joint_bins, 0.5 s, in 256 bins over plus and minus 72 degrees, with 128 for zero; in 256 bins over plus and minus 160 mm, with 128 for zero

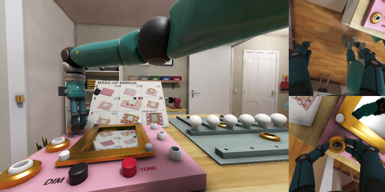R joints 116 12 -72 39 -91 92 28, 590 82 66, 0 0 -100, -91 -41 0, 40, tips 0 -29 145, 12 29 146, -12 28 146. L joints 27 120 22 127 -52 91 -40, 320 301 218, 0 0 -100, 0 -100 0, 126, tips 0 75 145, 12 -74 147, -12 -74 147. Torso joints 415. Base. Head -20 2. Camera 186 -31 176, 94 -34 -3, -34 -94 0

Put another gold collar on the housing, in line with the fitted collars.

126 127 127 128 127 126 128 51 128 128 128 128 128 128 128 128 128 128 128 128 128 128 128 128 255 128 128 128 128 128 128 128 128 128 128 128 128 128 128 128
